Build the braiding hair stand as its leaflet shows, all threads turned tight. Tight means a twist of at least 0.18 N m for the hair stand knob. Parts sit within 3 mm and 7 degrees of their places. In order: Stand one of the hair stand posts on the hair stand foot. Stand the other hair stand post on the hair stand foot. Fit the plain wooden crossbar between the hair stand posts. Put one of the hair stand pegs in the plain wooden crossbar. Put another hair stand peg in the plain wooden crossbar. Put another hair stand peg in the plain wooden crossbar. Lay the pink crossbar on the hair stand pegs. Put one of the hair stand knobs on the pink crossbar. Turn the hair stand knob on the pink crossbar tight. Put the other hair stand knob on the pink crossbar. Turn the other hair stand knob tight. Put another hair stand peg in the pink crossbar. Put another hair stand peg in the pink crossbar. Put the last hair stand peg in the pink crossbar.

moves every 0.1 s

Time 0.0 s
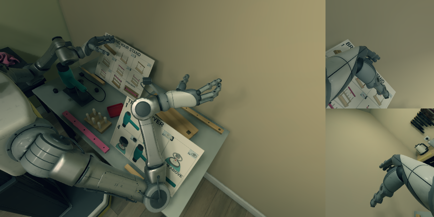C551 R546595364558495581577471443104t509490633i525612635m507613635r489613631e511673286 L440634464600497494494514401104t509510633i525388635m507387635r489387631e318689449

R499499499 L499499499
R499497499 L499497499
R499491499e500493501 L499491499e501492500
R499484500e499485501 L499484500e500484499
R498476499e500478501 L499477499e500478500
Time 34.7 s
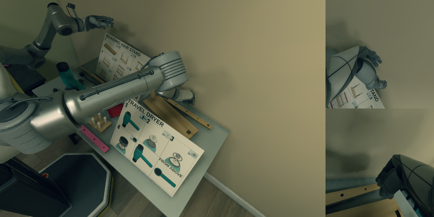C551 R558683411532594510592467519000t523548587i519551634m506547580r489543571e513576347 L441613483598512515517473405056t513484634i526410635m506413635r490457572e332660452

R484450477505491501500e510461452 L494519513484491507500t501492500i500511500m500505500e514498502
R481452475504490501500e510468444 L493520511484491507500t500498500i500505500m500505500e515498502
R480453473503490501500 L493519510484490507500t500498500i500505500m500504500e513496504
R478455471501491501500e501473444 L492520509484490507500i500501500m500502500e505488510
R477456471499492500500e499478443 L491519508484491506500t501490498i499505499m500504498r500500498e497479516
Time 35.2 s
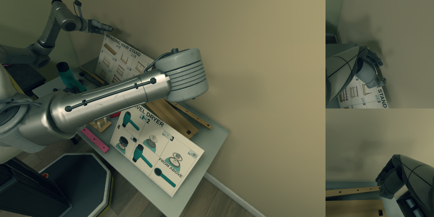C551 R549658399528594521588466532000t523548587i519551634m506547580r489543571e517557319 L437625490593528525536450421039t514477634i526421635m506422635r490457572e337657454

R476457470498492500500e495480445 L489519507484491506500t500499500i500502500m500501500r499500500e493475519
R475458469497492500500e493484443 L489519506484491507500t500496500i500502500m500503500r500500499e493473518
R474460468496491500500e490487443 L489518505484491507500t500492498i500505499m500505499r500499497e494473517
R474461467495491500500e487489444 L489518504484491507500t500502500i500500501m500499500r500500501e494474516
R473462467495492500500e486498441 L488518503484491507500t499505501i500499501e495475514
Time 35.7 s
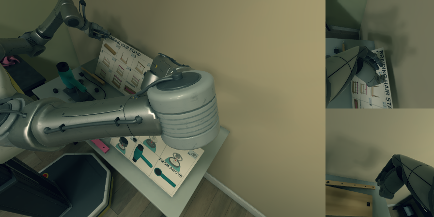C551 R536637383526594520582467547000t523548587i519551634m506547580r489543571e513548289 L431636493585544529552435445026t516468632i525426635m506427634r489456569e332645463

R472462467496492500500 L488518503483491506500e495475513
R472464465496492500500 L488518502483492506500e495477511
R471464465495492500500 L487517501484492507500e496478510
R470464465494492500500 L487518500484492507500e496478509
R470466465494492500500 L487517500484491506500e496479508
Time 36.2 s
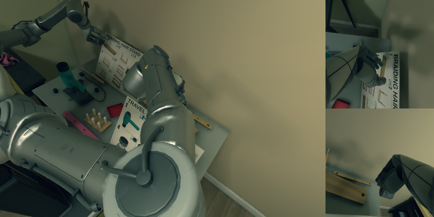C551 R522618365525595517574470560000t523548587i519551634m506547580r490543571e504554258 L425646494575560527566429475036t514476634i525423636m506423635r489457572e329633468

R470467464494493500500 L487518500483491506500e496480507
R470467464494493501500 L487517500483491506500e497480507
R470467464495493501500 L487518500484492506500e497482506
R470468464496494501500 L486518499484492506500e497484505
R472471465497495501500 L486518498484491506500e498485504
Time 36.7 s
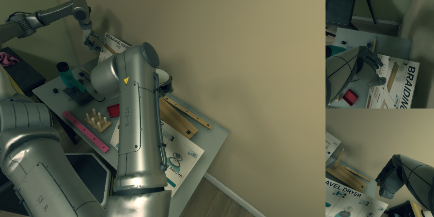C551 R507602346524596512566474571000t523548587i519551634m506547580r490543571e495573237 L418657493565574518574433507036t514476634i525423636m506423635r489457572e326623471

R474474468497495501500 L486518498484491506500e499485504
R479480475 L486518498484491506500e499487503
R485486482498498501500 L485519497483491506500e500495501
R492493491 L485520497483492506500e501501500
R497497497 L485521496484492505500e501502500
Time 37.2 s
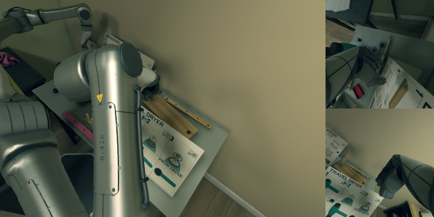C551 R498593335523597512562476575000t523548587i519551634m506547580r490543571e491583232 L411667491555583504576448538036t514476634i525423636m506423635r489457572e325619472

L485520496484491505500e501505499
L484520495484491506500e502508498
L484523493484491506500e501507498
L484524493484491506500e502507498
L484525493484491506500
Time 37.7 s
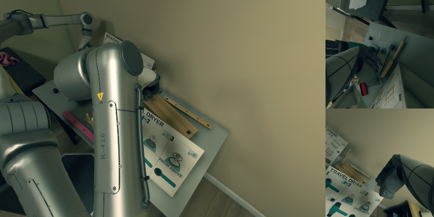C551 R498593335522597511562477575000t523548587i519551634m506547580r490543571e491582232 L403679488547587488572470563036t514476634i525423636m506423635r489457572e325622471

L484526492484491506500
L485530491484491505500e504515496
L486531492485492505500e506514496
L491527494488493504500
L495522495492495503500
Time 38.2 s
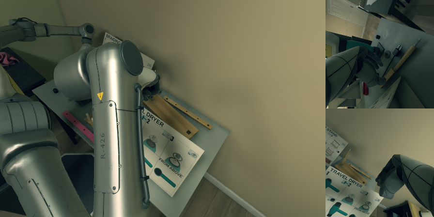C551 R498593335522597511562477575000t523548587i519551634m506547580r490543571e491582232 L396694483543585470563495578036t514476634i525423636m506423635r489457572e327630469

L498513497496497502500
L499505498498499501500
hold
hold
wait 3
L499498499
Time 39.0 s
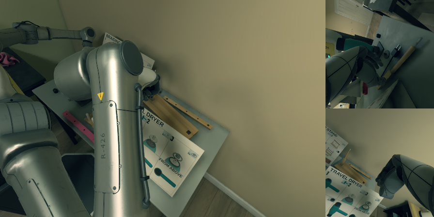C551 R498593335522597511563477575000t523548587i519551634m506547580r490543571e491582232 L395697483542585468561500579036t514476634i525423636m506423635r489457572e329632468

hold
hold
hold
L501509498
L503518496
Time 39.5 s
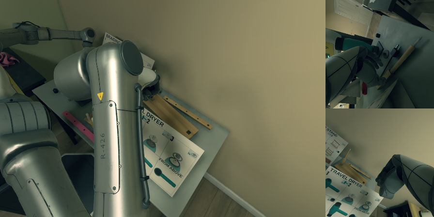C551 R498593335522597511563477575000t523548587i519551634m506547580r490543571e491582232 L396700482542585467561500579036t514476634i525423636m506423635r489457572e329633468

L503521495
L503517496501500500500
L502515497
L502513497
L501508498
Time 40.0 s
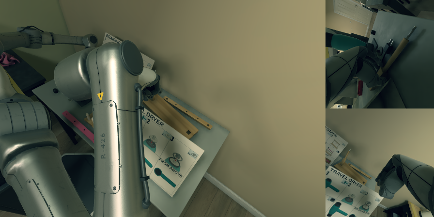C551 R498593335522597511562477575000t523548587i519551634m506547580r490543571e491582232 L397708481542585468561500579036t514476634i525424635m506423635r489457572e333637467

hold
Li501499500
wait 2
L500504499
L500505499
Li502499501
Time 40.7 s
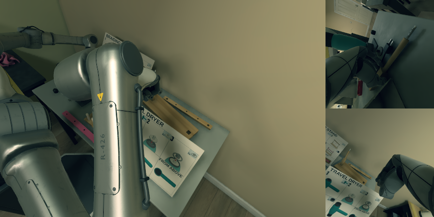C551 R498593334522597511563477575000t523548587i519551634m506547580r490543571e491582232 L397708481542585467561501579036t514476634i525424635m506423635r489457572e334637467

L500505499i502498501
hold
R499499500 Li502498501
hold
Li503497501
Lt500498500i502499501m500501501
L500504499t501494500i501503501m500504501
L500502499i501504500m500505500
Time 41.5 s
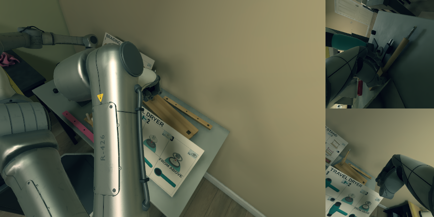C551 R499593334522597511563477575000t523548587i519551634m506547580r490543571e491582232 L397708481541585467561501579034t515474634i525424635m506424636r489457572e334637467

Lt501495500i501505500m500506500
Lt501495500i500506500m500506500
Li500506500m500505500
Lt501496500i500507500m500506500
Lt500501500i500508499m500501499
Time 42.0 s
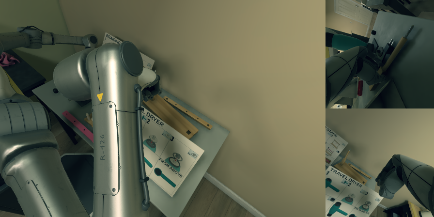C551 R498593334522597511562477575000t523548587i519551634m506547580r490543571e491582232 L397708480541585467561501579022t516468635i525426636m506432636r489457572e333637467

Li501508499
L500502500i501509499
L498495501
L497487502i500507499
L496480502501500500500t501493498i499502499m500502499r500500499
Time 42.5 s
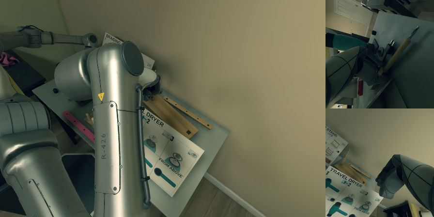C551 R499593335522597511563477575000t523548587i519551634m506547580r490543571e491582232 L397706481542585468561500579020t515470635i526435636m506432635r489457572e332636467

L495476501502500501500t502482495i499505498m500506498r500500497
L497469499505499502500t503474491i498509496m500510496
L499462499509497504500t502476491i498513495r500500497
L500459498512496506500t502478493i497515495m499510496r500500497
L500459497514496506500t502479493r500500497
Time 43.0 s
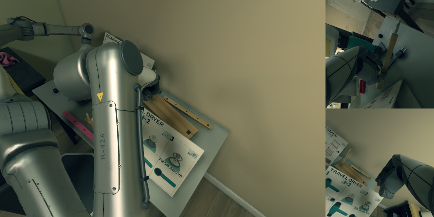C551 R498593335522597511563477575000t523548587i519551634m506547580r490543571e491582232 L396690482537591480558494581015t516465633i526433636m507434635r489457568e324626470

L500460496514496506500t502479493r500500497
L500461497514496507500t502478493r500499497
L500461497515495507500t502478492r500499497
L501461496515495507500t502478492r500499497
L500461496513496507500t501478492r500499497
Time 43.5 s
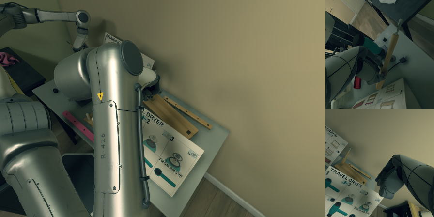C551 R498593335522597511563477575000t523548587i519551634m506547580r490543571e491582232 L396670481526596509553478582015t516465634i526433636m506434635r489456563e320612473

L500462497512496506500t501478492
L500469498509497504500t501478492r500499499e504478503
L500478499505498503500t501478492r500498499e506479503
L499488499t501478492e504486502
Lt501478492
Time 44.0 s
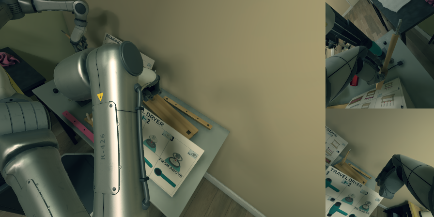C551 R498593334522597511563477575000t523548587i519551634m506547580r490543571e491582232 L396656481518596523551471581015t516465634i526433636m506434635r489453560e322601474

Lt501478492
L499499500t501478492
Lt501478492
L500499499501500500500t501478492
Lt500478492
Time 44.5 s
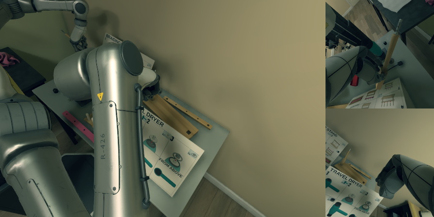C551 R498593335522597511563477575000t523548587i519551634m506547580r490543571e491582232 L396656481518596523551471581015t516465634i526433636m506434635r489453560e322601474

Lt500479492
L499497500t500479492
L499488499499499499500t500479492
L499475498498498498500t500479493
L499462499498495496500t500479493e494479500
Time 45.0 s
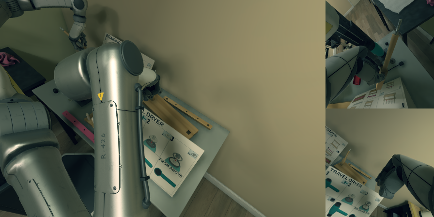C551 R499593335522597511563477575000t523548587i519551634m506547580r490543571e491582232 L396650481519596522549471582015t516465634i526433636m506434635r489453560e321599474

Re500498500 L498452501498493495500t500479493e492471499
L498446502497492494500t500478493e493473498
L498444503496491493500t500478492e492477497
L498443505496490493500t500478492e493480497
L497443507496489493500t500478492
